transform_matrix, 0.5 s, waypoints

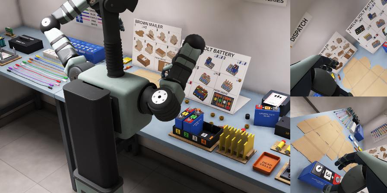R 526 106 155, 0 0 -100, 11 99 0, 47, tips 13 9 104, 20 69 106, 6 69 105, -9 34 55. L 435 360 400, 0 0 -100, -100 0 0, 81, tips 13 10 103, 18 -89 104, 3 -89 105, -11 -90 102. Base. Camera -886 -959 1087, 65 57 -50, 63 -77 -6
right matrix: -0.994 0.111 0.002 0.526 0.111 0.994 0.000 0.106 -0.002 0.000 -1.000 0.155; gripper: 0.047; thumb: 0.013 0.009 0.104; index: 0.020 0.069 0.106; middle: 0.006 0.069 0.105; ring: -0.009 0.034 0.055
left matrix: 0.000 -1.000 -0.002 0.435 -1.000 0.000 -0.002 0.360 0.002 0.002 -1.000 0.400; gripper: 0.081; thumb: 0.013 0.010 0.103; index: 0.018 -0.089 0.104; middle: 0.003 -0.089 0.105; ring: -0.011 -0.090 0.102
base: 0.000 0.000 0.000

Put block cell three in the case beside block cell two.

right matrix: -0.982 -0.191 0.005 0.540 -0.191 0.982 0.001 0.127 -0.005 0.000 -1.000 0.130; gripper: 0.048; thumb: 0.013 0.009 0.105
left matrix: 0.000 -1.000 -0.002 0.434 -1.000 0.000 -0.002 0.359 0.002 0.002 -1.000 0.400
